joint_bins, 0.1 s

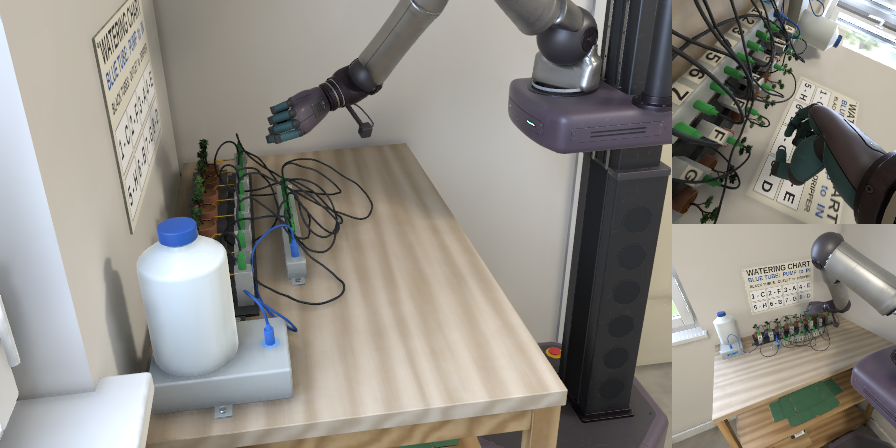R joints -29 58 -48 109 -30 -69 -32, 670 -6 1033, 90 -28 -34, 29 96 -4, 12, tips 18 28 107, 17 66 108, 6 44 74, -10 40 66, -21 39 60. Torso joints 772. Base. Camera 682 1354 1493, -9 -89 -44, -99 13 -5

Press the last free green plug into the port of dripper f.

118 115 124 142 123 134 131 31 128 128 128 128 128 128 128 128 128 128 128 128 128 128 128 128 128 128 128
